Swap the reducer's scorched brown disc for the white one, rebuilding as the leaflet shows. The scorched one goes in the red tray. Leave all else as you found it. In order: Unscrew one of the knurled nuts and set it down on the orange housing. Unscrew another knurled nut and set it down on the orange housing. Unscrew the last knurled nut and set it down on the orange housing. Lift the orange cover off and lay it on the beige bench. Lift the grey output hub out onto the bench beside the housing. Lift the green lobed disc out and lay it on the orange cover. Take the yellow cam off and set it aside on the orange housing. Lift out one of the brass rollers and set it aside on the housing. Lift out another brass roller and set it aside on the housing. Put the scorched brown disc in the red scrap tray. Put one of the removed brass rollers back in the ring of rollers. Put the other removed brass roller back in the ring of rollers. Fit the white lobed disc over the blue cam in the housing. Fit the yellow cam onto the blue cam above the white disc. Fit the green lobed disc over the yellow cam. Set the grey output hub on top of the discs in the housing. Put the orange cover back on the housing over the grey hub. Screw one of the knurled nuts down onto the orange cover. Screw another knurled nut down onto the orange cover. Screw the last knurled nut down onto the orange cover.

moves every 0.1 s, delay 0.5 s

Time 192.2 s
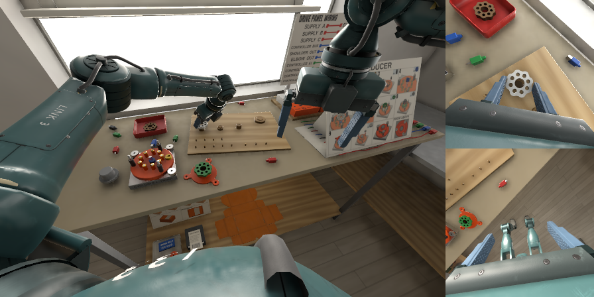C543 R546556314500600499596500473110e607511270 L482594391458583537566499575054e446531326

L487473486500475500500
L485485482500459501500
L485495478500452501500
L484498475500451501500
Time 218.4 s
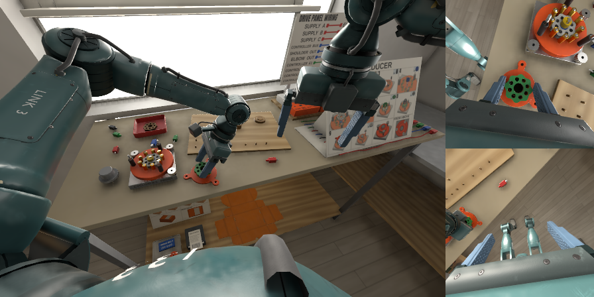C543 R546556314500600499596500473110e607511270 L485600332453587487473500596057e444522324

L498456501e494477492
L490453502e487475489
L479457503
L464473505
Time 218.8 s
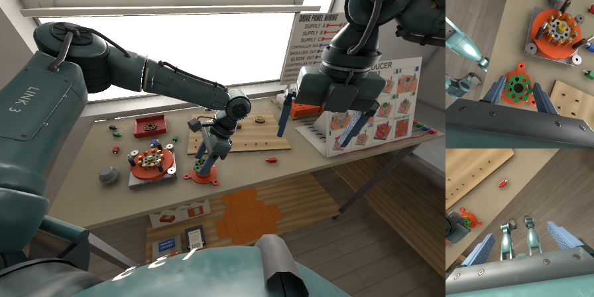C543 R546556314500600499596500473110e607511270 L485593332453587487473500596057e442518323

L452489506
L446498507e455502486
L446500507e457503484
L450503507e461507484
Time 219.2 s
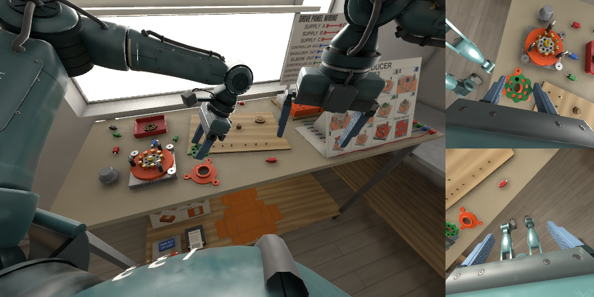C543 R546556314500600499596500473110e607511270 L482575333453587487473500596057e435509319

L455508507e467511486
L468513505e477511490
L481517502e487509495
L491520501
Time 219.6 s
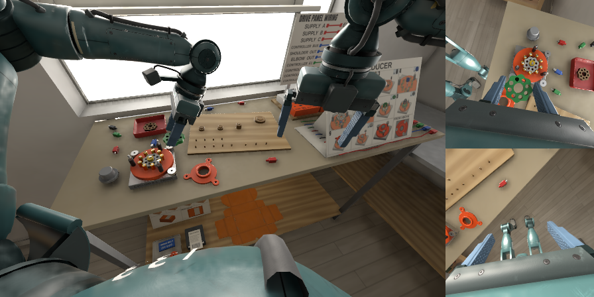C543 R546556314500600499596500473110e607511270 L461570336453587487473500596057e416510313

L495521501
L498522500
L500521500
L501520500
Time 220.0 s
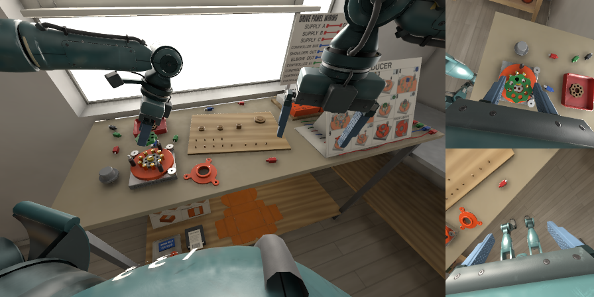C543 R546556314500600499596500473110e607511270 L444574339453587487473500596057e406514308

L500517500
L500510500
hold
hold
